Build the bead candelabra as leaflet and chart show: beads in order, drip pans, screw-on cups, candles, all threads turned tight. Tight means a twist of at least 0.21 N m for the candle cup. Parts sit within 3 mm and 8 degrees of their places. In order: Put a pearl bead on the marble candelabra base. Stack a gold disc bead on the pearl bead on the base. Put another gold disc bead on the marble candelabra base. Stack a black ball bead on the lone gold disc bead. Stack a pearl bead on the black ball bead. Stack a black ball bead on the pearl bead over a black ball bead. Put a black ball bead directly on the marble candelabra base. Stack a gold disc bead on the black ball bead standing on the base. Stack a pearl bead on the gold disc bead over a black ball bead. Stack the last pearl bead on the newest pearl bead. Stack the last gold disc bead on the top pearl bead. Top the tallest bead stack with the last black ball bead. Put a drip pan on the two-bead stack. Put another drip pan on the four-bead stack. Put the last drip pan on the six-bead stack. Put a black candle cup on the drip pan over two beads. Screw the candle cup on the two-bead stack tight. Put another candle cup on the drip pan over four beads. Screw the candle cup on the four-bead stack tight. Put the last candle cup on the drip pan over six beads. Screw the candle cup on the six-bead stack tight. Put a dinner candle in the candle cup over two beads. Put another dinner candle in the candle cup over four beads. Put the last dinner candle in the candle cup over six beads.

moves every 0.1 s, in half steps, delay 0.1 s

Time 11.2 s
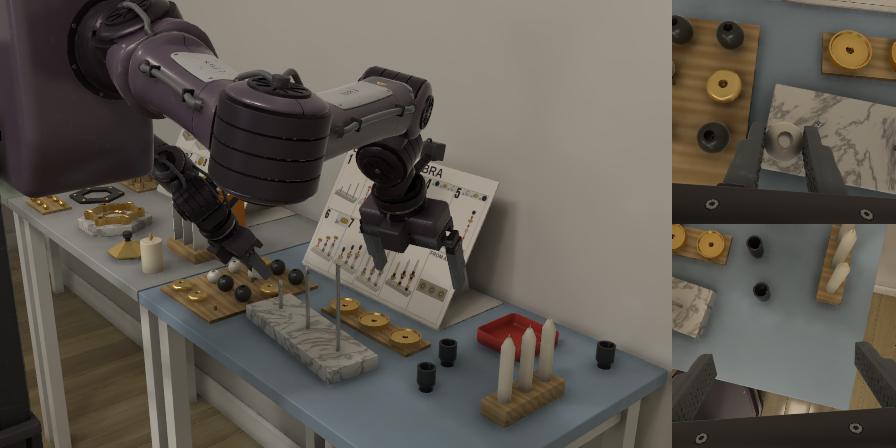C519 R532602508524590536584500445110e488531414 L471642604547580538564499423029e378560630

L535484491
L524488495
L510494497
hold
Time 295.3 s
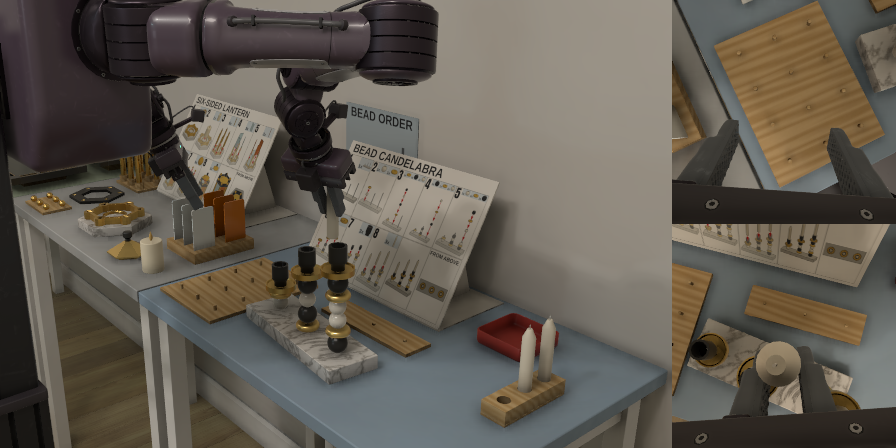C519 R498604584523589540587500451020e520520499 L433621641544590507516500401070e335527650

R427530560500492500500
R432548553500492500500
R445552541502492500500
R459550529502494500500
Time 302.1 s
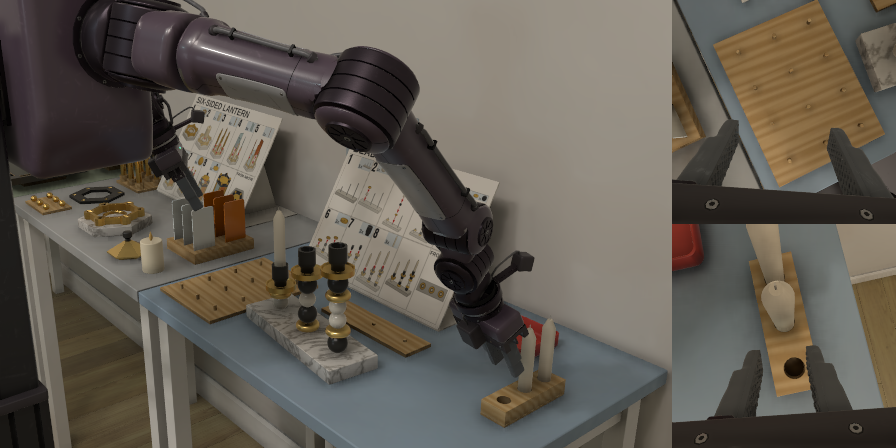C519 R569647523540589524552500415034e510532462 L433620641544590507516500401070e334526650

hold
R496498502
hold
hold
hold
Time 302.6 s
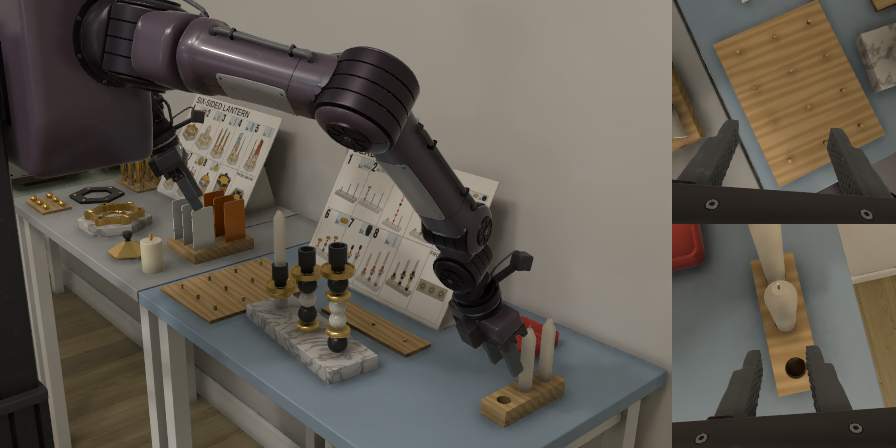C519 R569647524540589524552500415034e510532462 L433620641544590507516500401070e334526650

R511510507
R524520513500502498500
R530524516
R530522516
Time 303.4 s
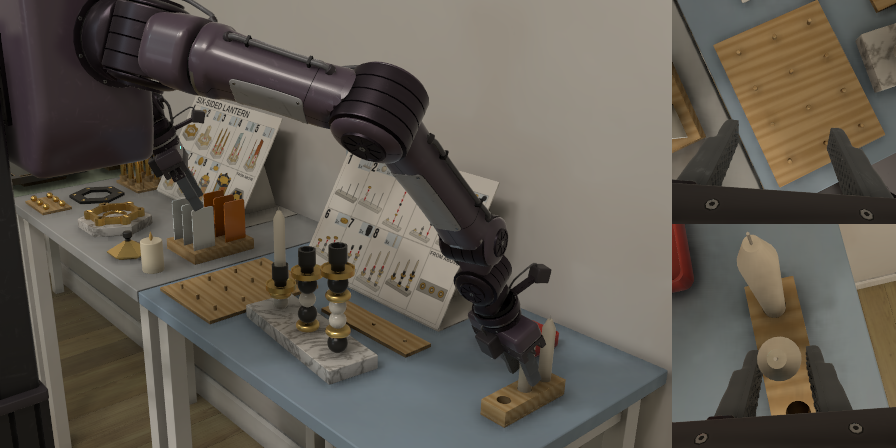C519 R578654528540588525552501414034e514537472 L433620641544590507516500401070e334526650

hold
R500498500
hold
hold
R498498500500500498494
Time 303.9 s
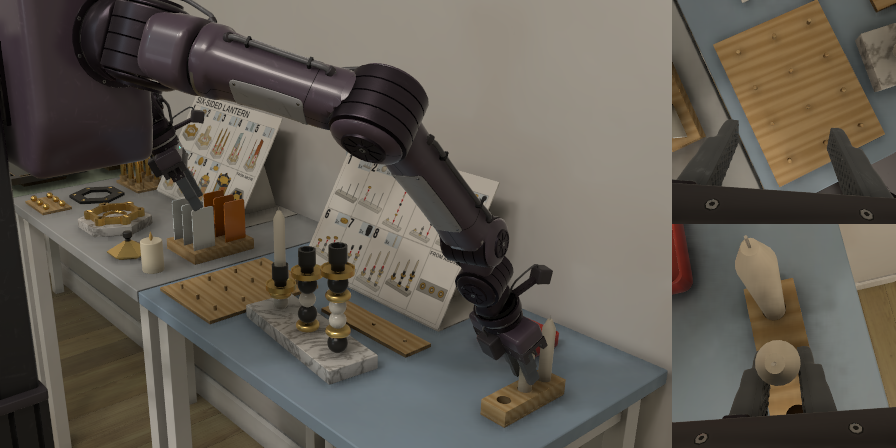C519 R578654529540588525552500414020e514538473 L433620641544590507516500401070e334526650

hold
R498498500500500500500
hold
hold
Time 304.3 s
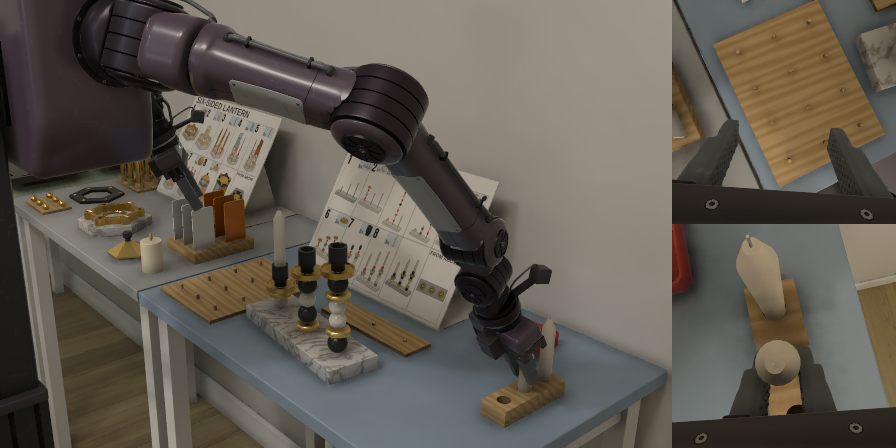C519 R578654529540588524551500414020e514538473 L433620641544590507516500401070e334526650

R498472498
R496444501
R487422506500496500500e494462469
R472412514500494500500e492458467
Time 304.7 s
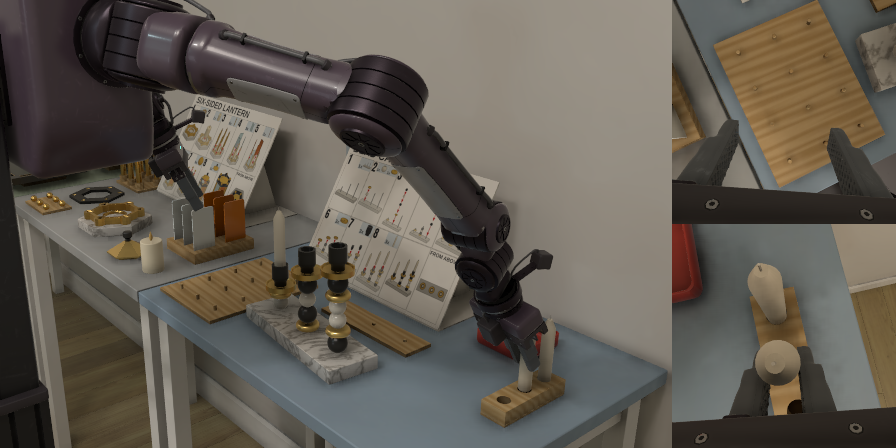C519 R577644529540588525553500415020e513532467 L433620641544590507516500401070e334526650

R449420527500490500500
R428436539498486502500
R421446544498484502500
R419450547500484500500
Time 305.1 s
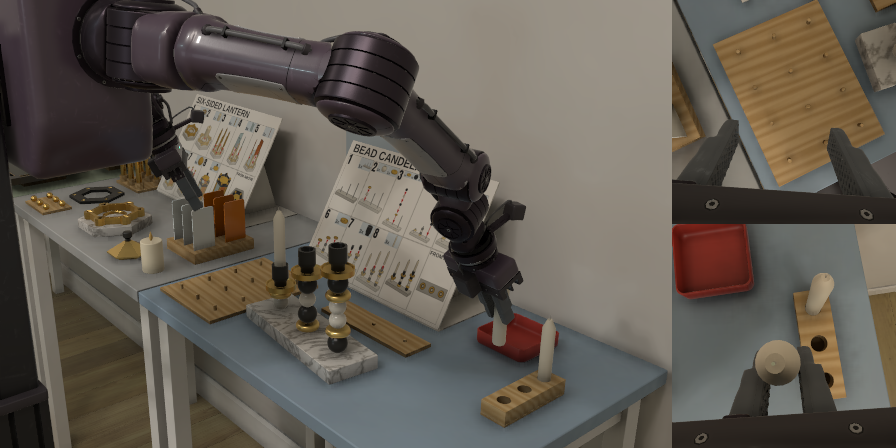C519 R563628537537588528560500420020e509526460 L433620641544590507516500401070e334526650

R417450547500482500500
R417452547500482500500
R415454547500484500500
R413458547500484502500e508490515
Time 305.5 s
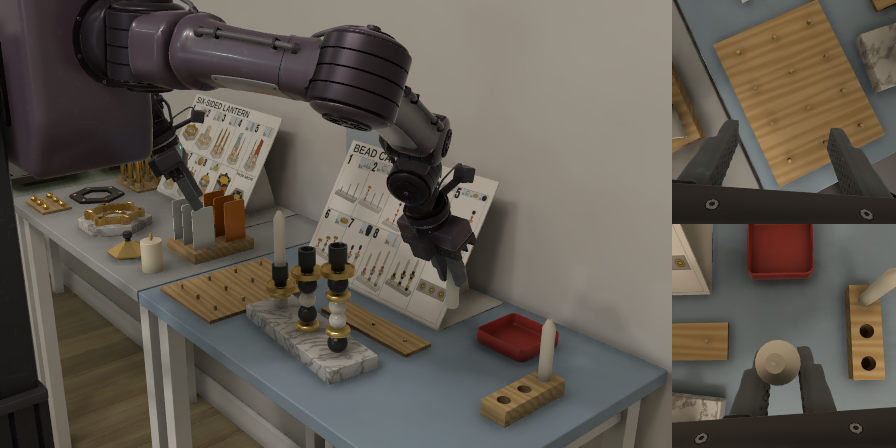C519 R545618548534588533570500429020e508525458 L433620641544590507516500401070e334526650

R413464547500482502500e513488521
R414468549498482500500
R410472550498482500500
R412474550500484500500
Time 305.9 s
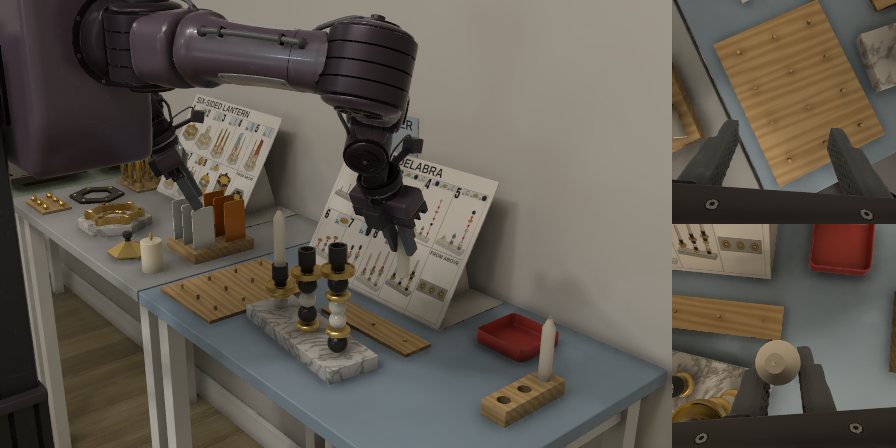C519 R526611560529589536579499439020e511523463 L433620641544590507516500401070e335526650

R410478550500484500500
R408482550500482502500e527492567
R410486550500482502500e526490575
R413488547500484500500e523496582
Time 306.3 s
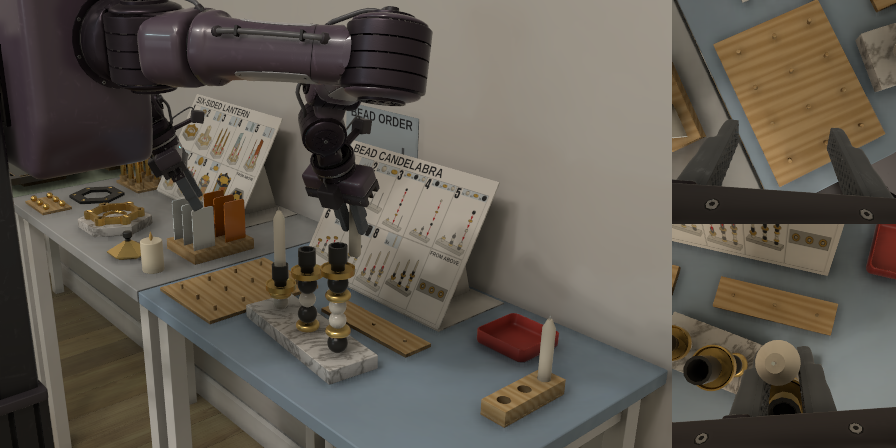C519 R506607572523589540587500450020e517522477 L433620642544590507516500401070e334527650

R423490542500486500500e516500579
R436492535500488502500e511496567
R452494522500492502500
R469494512500494500500
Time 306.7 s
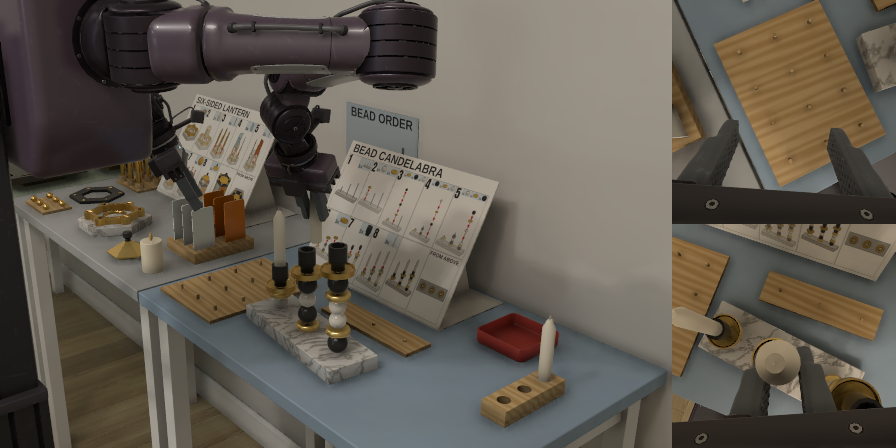C519 R492605580519589542591500458020e520521492 L433620642544590507516500401070e334526650

R484496504
hold
hold
hold
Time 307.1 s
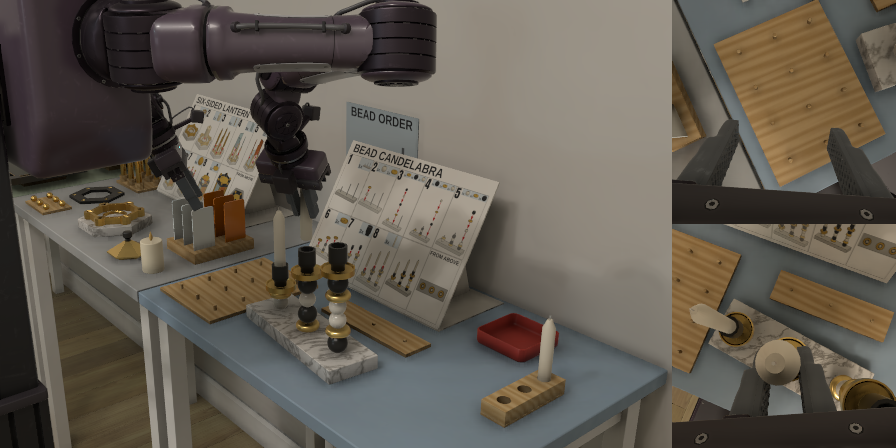C519 R490605581519589542591500459020e520521494 L433620642544590507516500401070e334526650

hold
hold
R501500496
hold
hold
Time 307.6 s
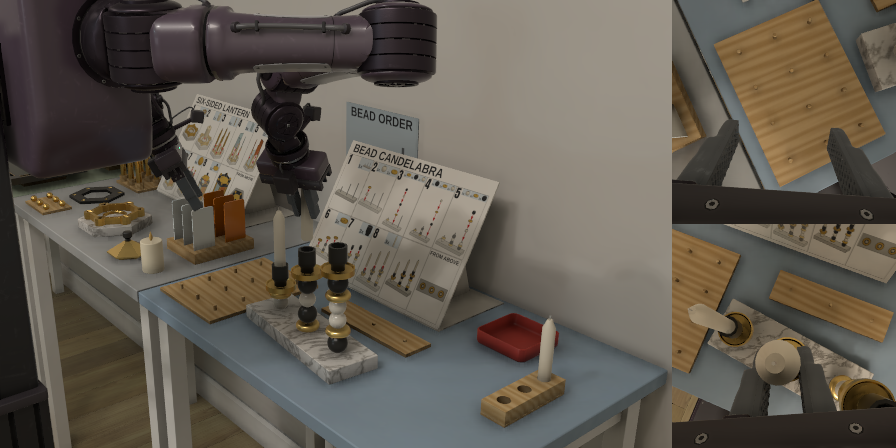C519 R491605581519589542591500459020e520521494 L433620642544590507516500401070e334526650

hold
R498510496
R498522496498500500500
R498524498
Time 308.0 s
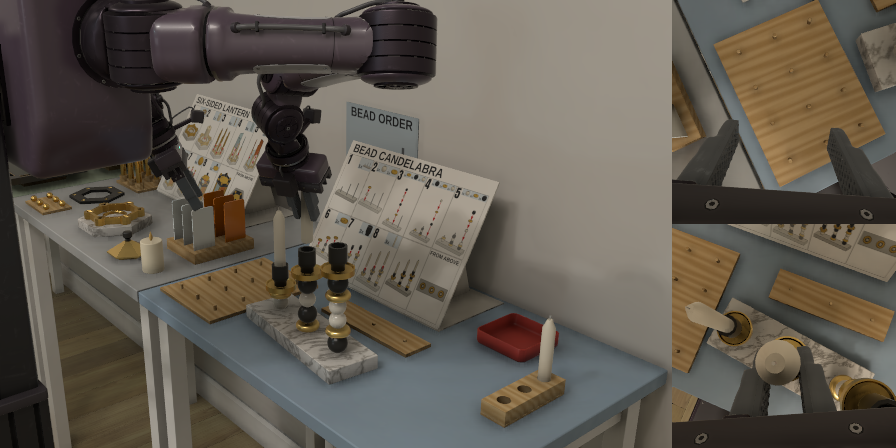C519 R491607581518589541591500459020e520523494 L433620642544590507516500401070e334526650

R500520498
R498522496
R499524496
R500522498
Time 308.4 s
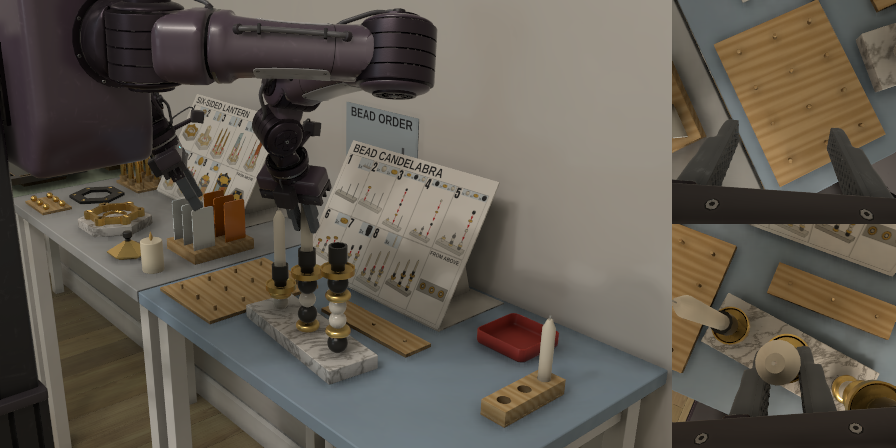C519 R491613581518589541591500459020e520526495 L433620642544590507516500401070e334526650

R499518496
hold
hold
hold
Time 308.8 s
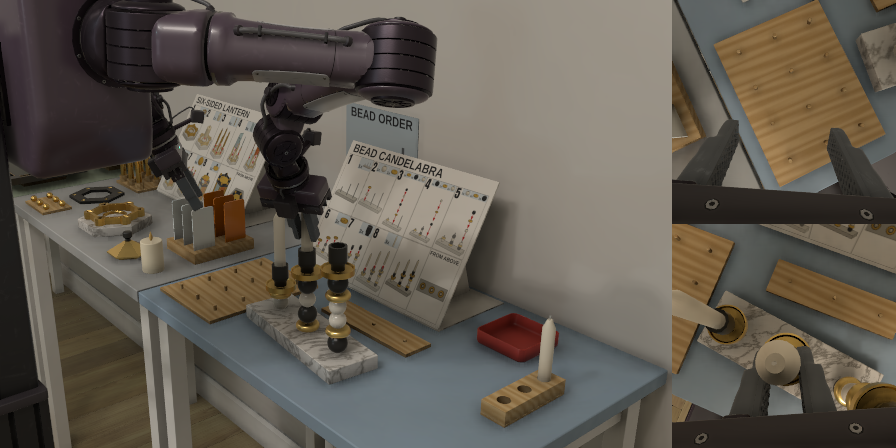C519 R491615581518589541591500459020e520527495 L433620642544590507516500401070e334526650

R498500498500500500517
hold
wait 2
R499498496
hold
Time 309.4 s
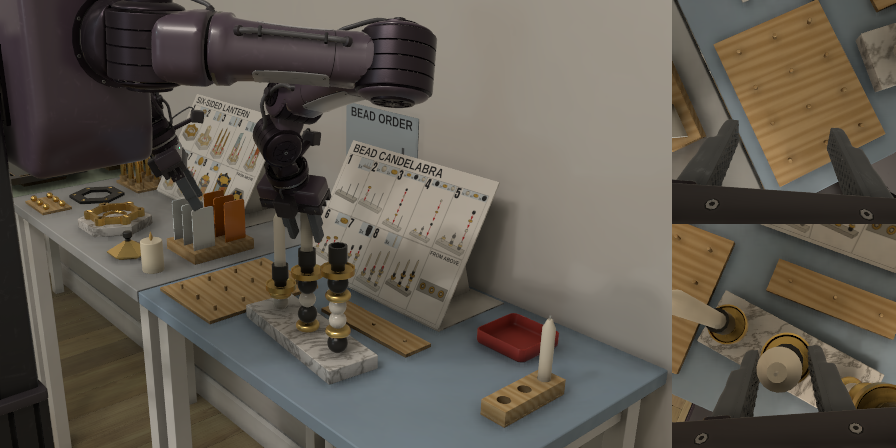C519 R490615581518589541591500459037e520527495 L433620642544590507516500401070e334526650

hold
hold
R491490477
R481482450500500500497e497488464
R480480424500502500500e494488436
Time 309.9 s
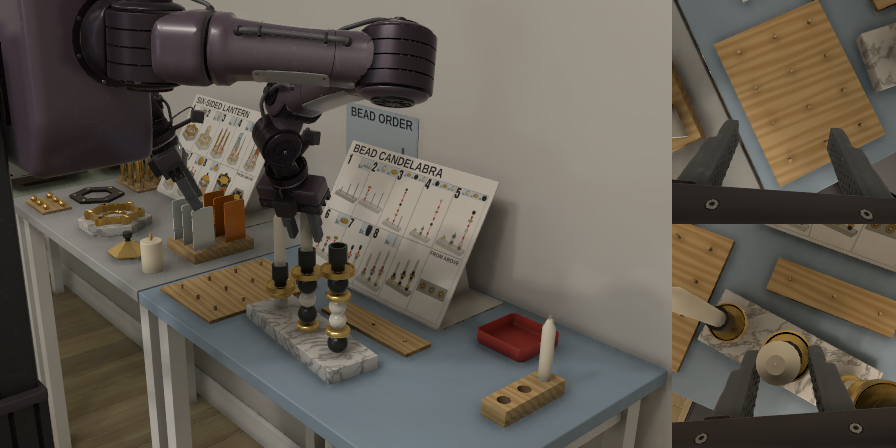C519 R489614578518589541591500459037e520526491 L433620642544590507516500401070e334526650

R490484409502504500500e483492401
R514498405502504500500
R541512410500506500500
R558522420500508500500
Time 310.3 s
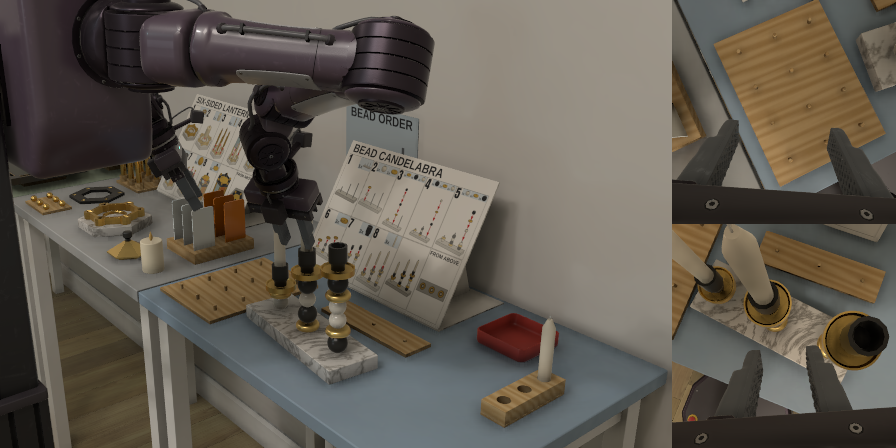C519 R490612558520589541590500457034e511525463 L433620641544590507516500401070e334527650

R567528429500508500500
R572530434500506500500
R575530440502506500500
R578532448500508500500
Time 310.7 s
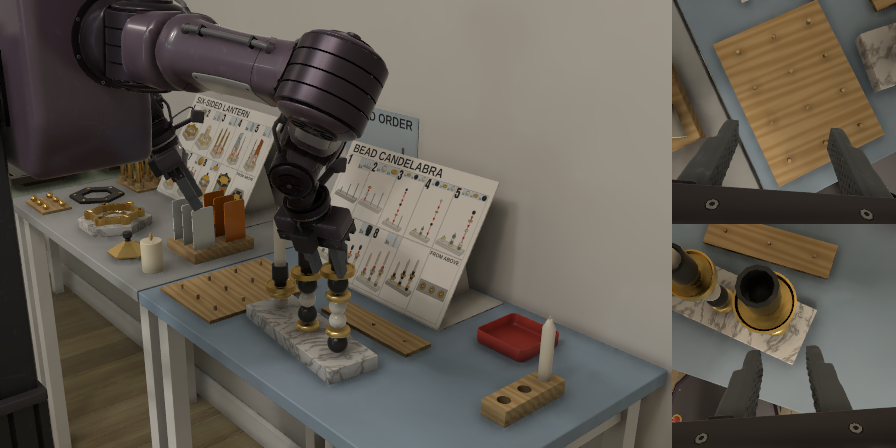C519 R505619543522589540587500452034e496525444 L433620641544590507516500401070e335527650

R583532455500508500500
R588534464502508498500
R589534472502510498500
R590532480500510500500
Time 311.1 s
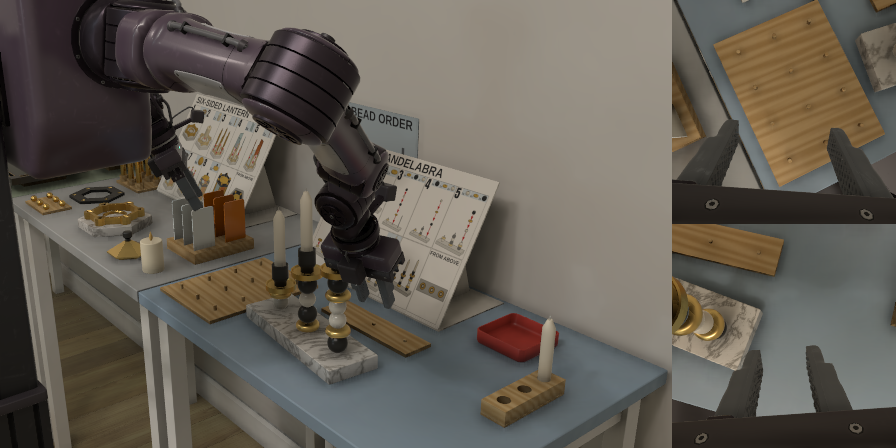C519 R527627533525589539584500445034e495525443 L433620641544590507516500401070e335527650

R593532490500508500500
R594532494500508498500
R592532496500508498500e542506547
R592532496500508500500e541508553
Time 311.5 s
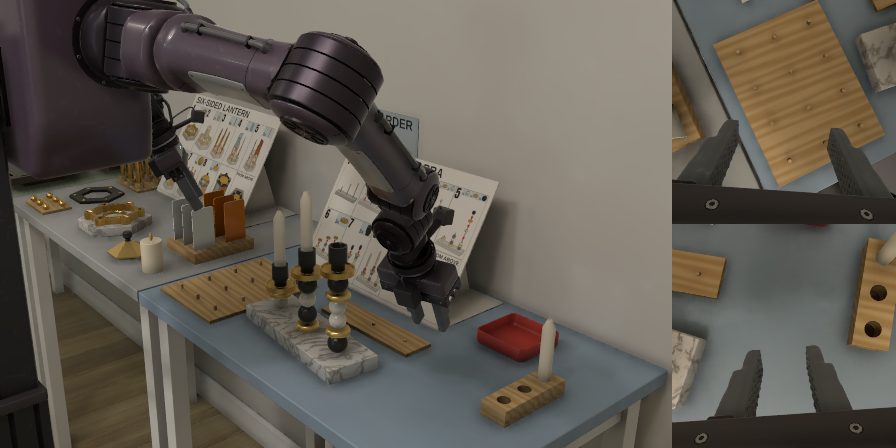C519 R545634531527589537581500441034e503526451 L433620641544590507516500401070e335527650

R594530496502508498500e539510555
R590532494500508500500
R588528497500508498500
R574524498500506498500
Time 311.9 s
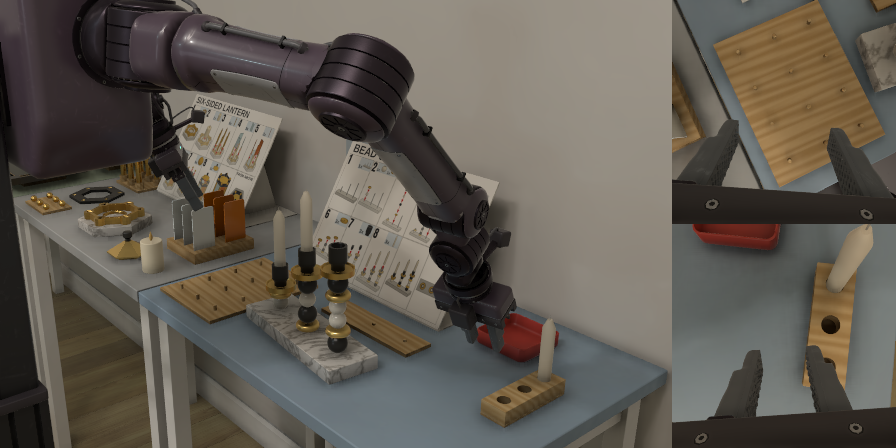C519 R569643530530588536577500436034e511529463 L433620641544590507516500401070e334526650

R560520496500504500500
R544514496502504500500
R528508496500504498500
R512504498
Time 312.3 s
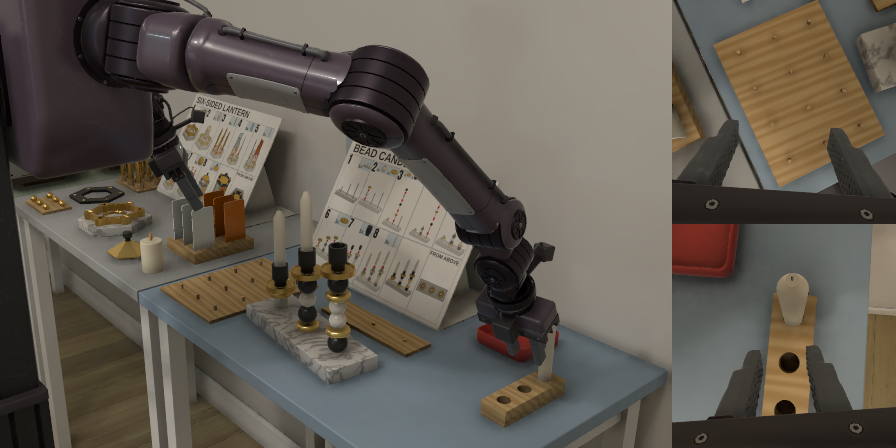C519 R579646529531588536575501434034e514533470 L433620641544590507516500401070e334526650

hold
R498498498
hold
hold
hold
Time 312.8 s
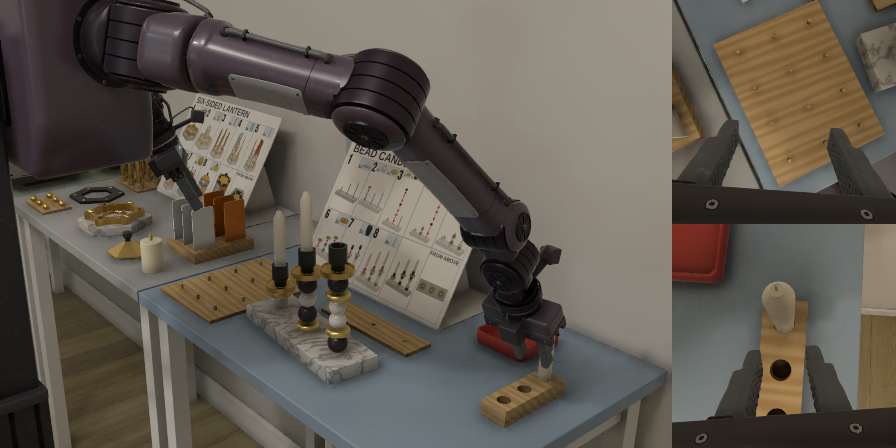C519 R581647529531588535574500433034e514533471 L433620641544590507516500401070e334526650

R496498501
hold
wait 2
R509508511
R521518521
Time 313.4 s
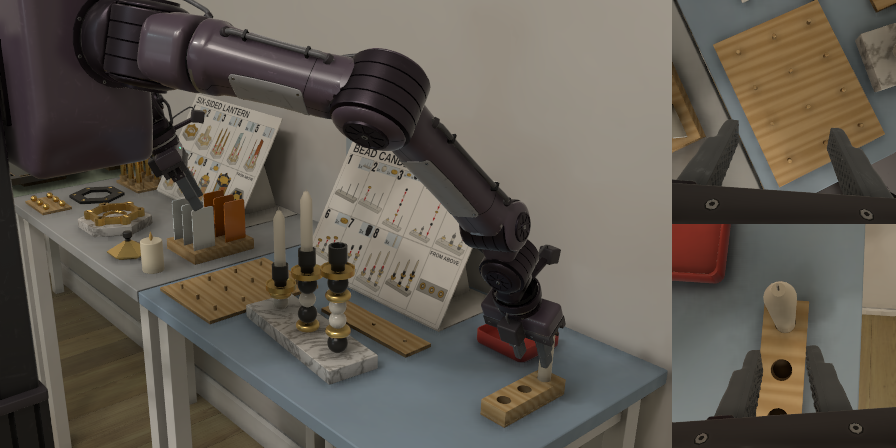C519 R581647530531588535574500433034e515534473 L433620641544590507516500401070e334526650

R524524527
R524522527
R517516522
R510510513500500500482
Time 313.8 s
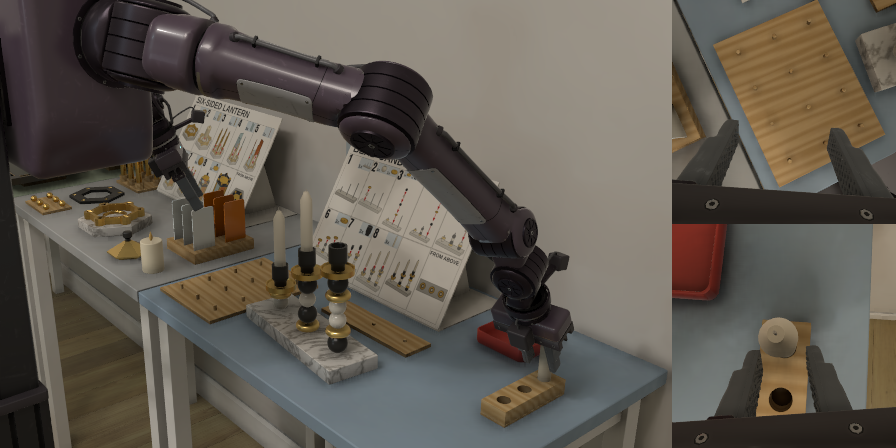C519 R587652536531588535575500433034e516540482 L433620642544590507516500401070e334526650

R505504507
R502502504
hold
hold
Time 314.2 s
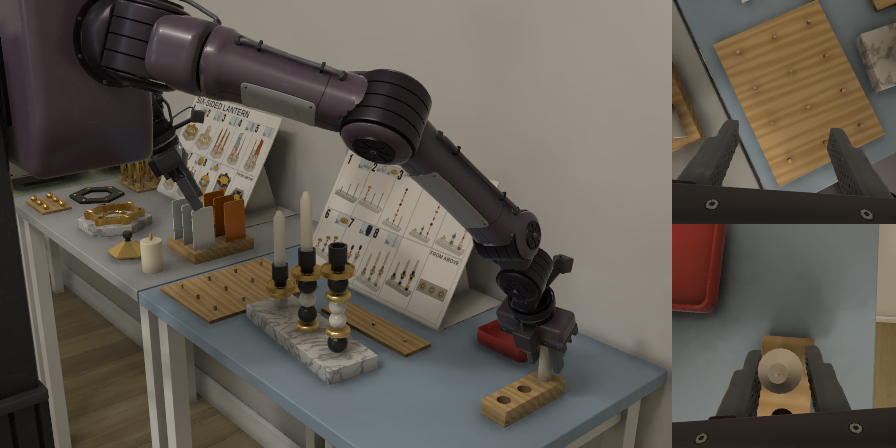C519 R588654537531588535575500433021e516541485 L433620641544590507516500401070e334526650

hold
hold
R498498500500500500494
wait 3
R498472498
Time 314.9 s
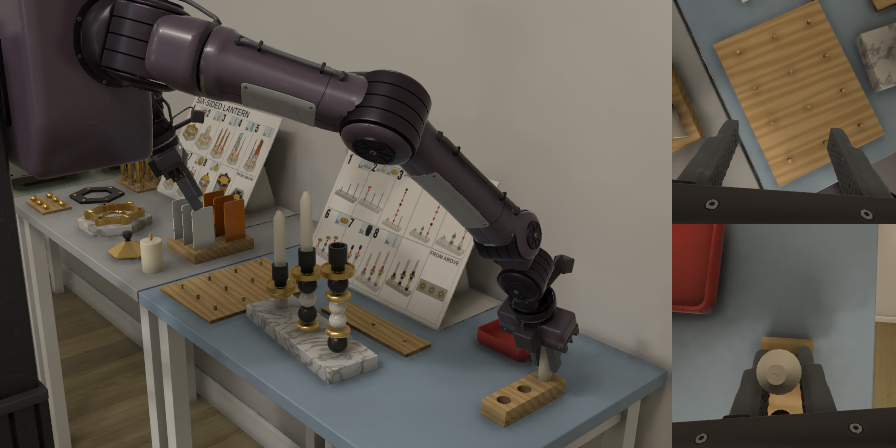C519 R588654537531588535575500433020e516541485 L433620641544590507516500401070e334526650

R494442499e505460477
R484420502502496500500e501446462
R467412506500490500500e494446450
R441420514500482500500e492454451
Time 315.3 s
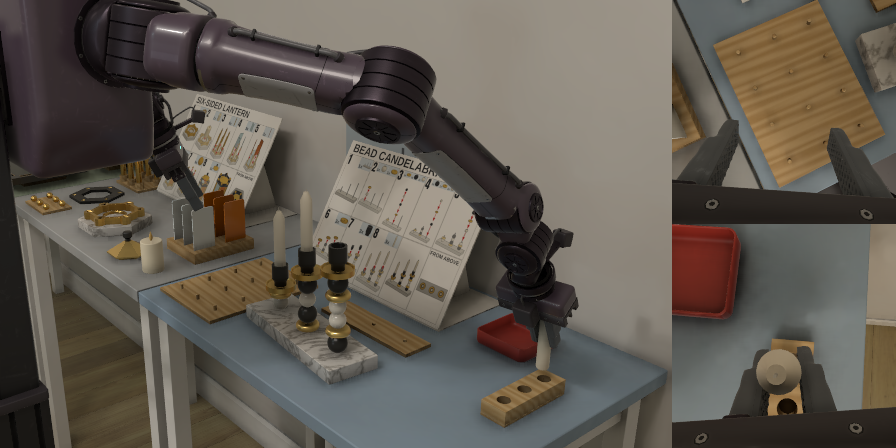C519 R583636539530588537578500437020e516530475 L433620641544590507516500401070e334526650

R420434520500476500500
R410444524500472500500
R408446524500472500500
R409446526502472502500
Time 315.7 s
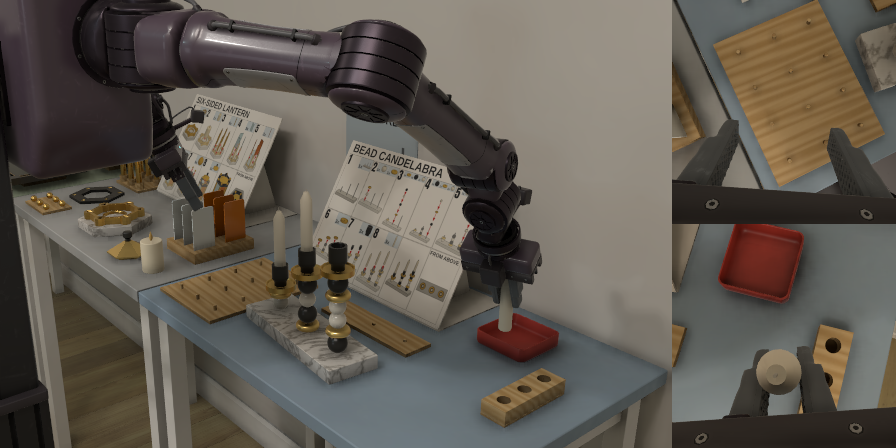C519 R566625543523588541588500452020e511524463 L433620641544590507516500401070e334526650

R408448524502470502500
R408448524500470500500
R408448524500472500500
R406446524500472500500
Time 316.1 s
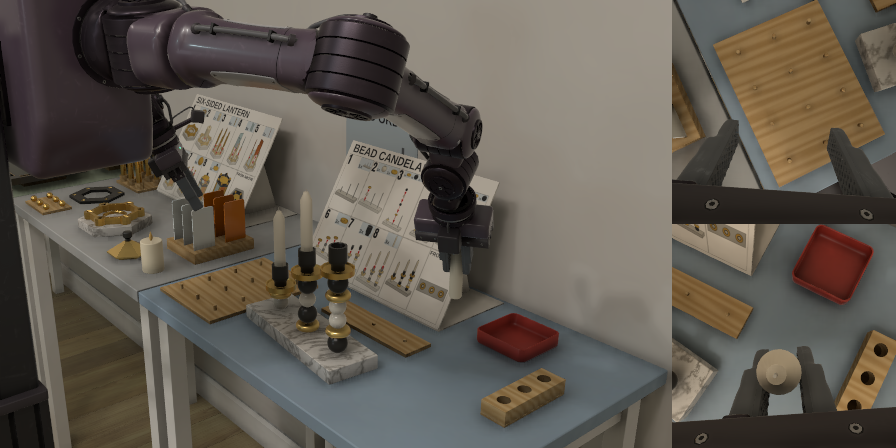C519 R546613549513588546596500472020e506522455 L433620641544590507516500401070e334526650

R406448522500472502500
R408448522500472502500
R408450522500470500500
R406454522500470500500
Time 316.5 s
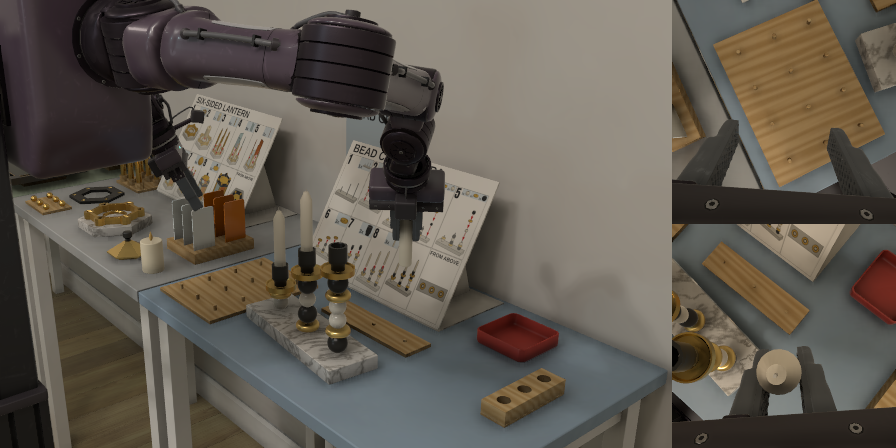C519 R524601555502588548600499497020e504521452 L433620641544590507516500401070e334526650

R406460522502472502500
R416470521500476502500e508486513
R430480517500480500500
R449488511500486500500
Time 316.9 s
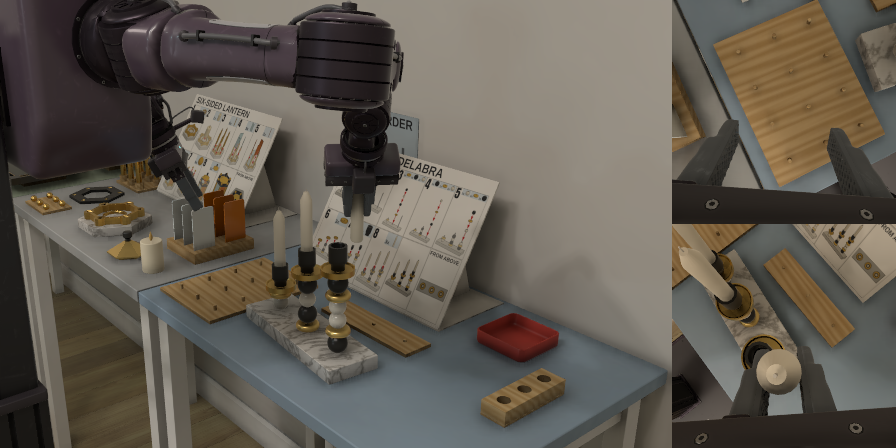C519 R508595559494588548599500513020e505519453 L433620641544590507516500401070e334527650

R465494507500490502500
R482496502
hold
hold
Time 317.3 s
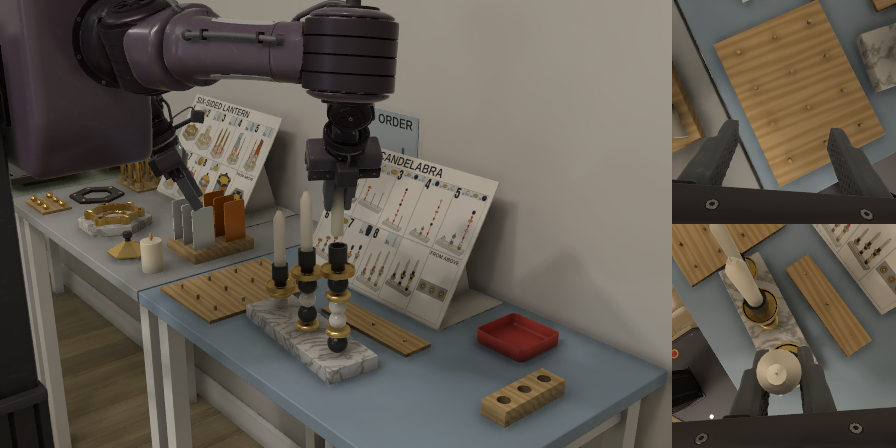C519 R503595561491588548599501517020e506519454 L433620641544590507516500401070e334527650

hold
R500512498500500498500
R500524498
R500524498
R500520498
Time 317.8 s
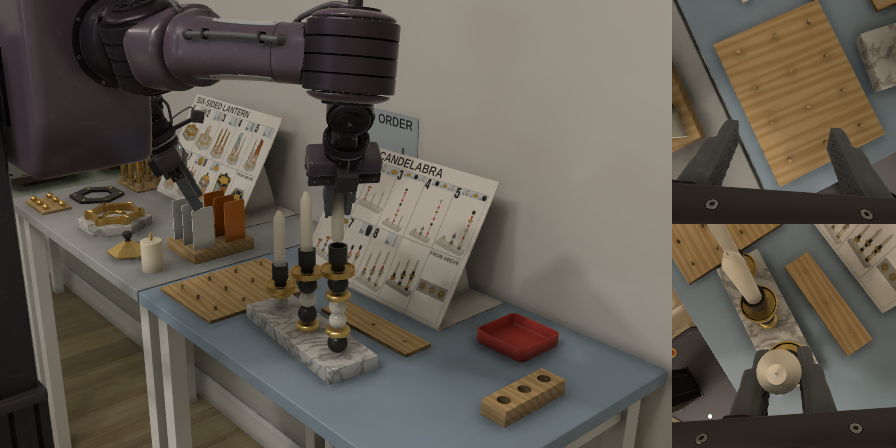C519 R504598561492588547599500517020e506520455 L433620642544590507516500401070e334527650

R500522498
R498526496
R498522498
R498516498
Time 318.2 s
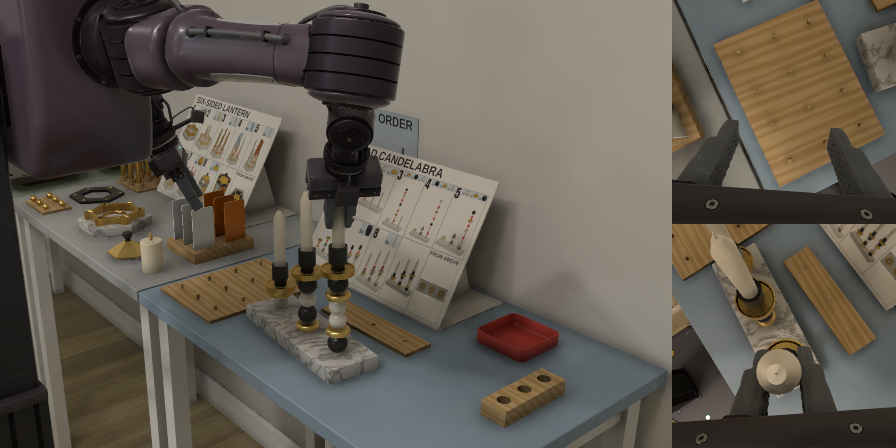C519 R504604560492588547599500517020e507521456 L433620641544590507516500401070e334527650

R500510498
hold
hold
R498500498500500498517
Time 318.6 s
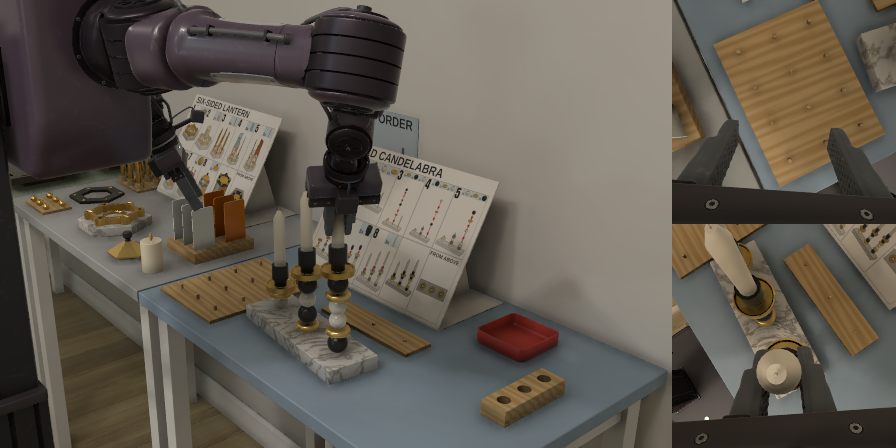C519 R504605560492588548599500517020e507521456 L433620641544590507516500401070e334527650

hold
R500500498500500500500
hold
R498500498
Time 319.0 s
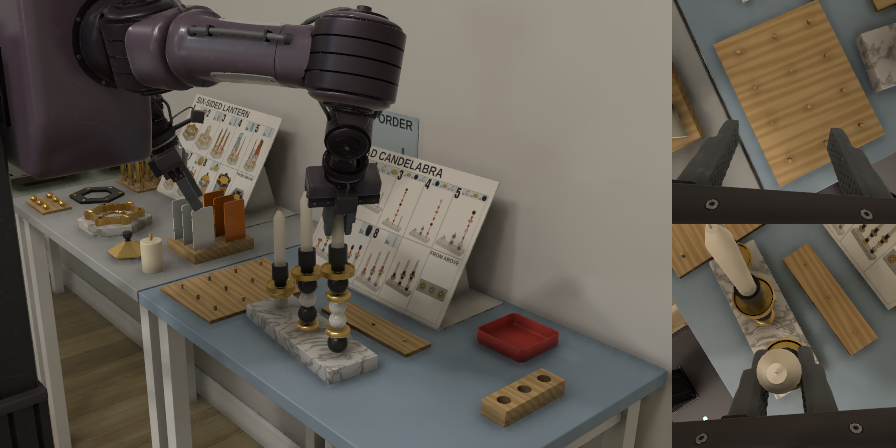C519 R504605561492588547599499517035e507521456 L433620642544590507516500401070e334527650

hold
hold
hold
R503494473
R509488446
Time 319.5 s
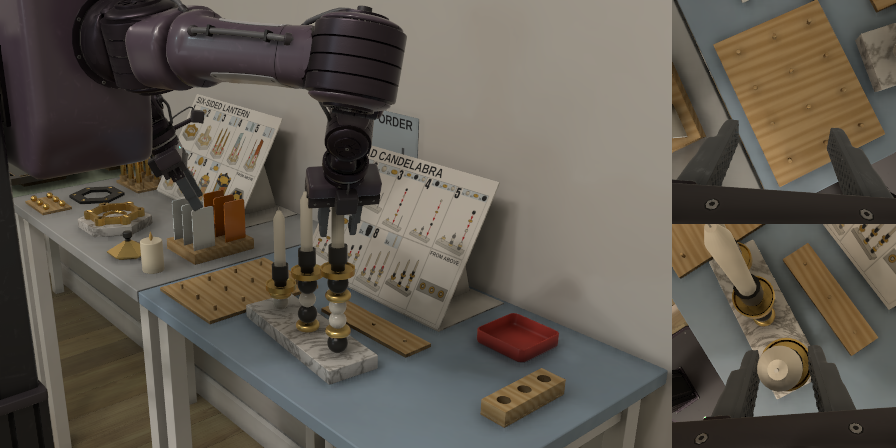C519 R504605560492588547598499517037e505521454 L433620642544590507516500401070e334527650

R512482424
R513480412
R512480418
R509482432
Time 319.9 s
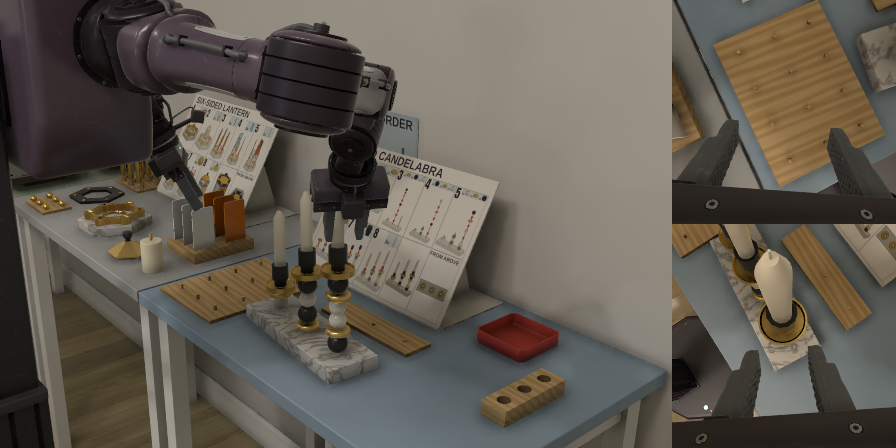C519 R506602543493588548599499517037e489526438 L433620641544590507516500401070e334527650

R508488453
R506492471e474514485
R502496486
hold
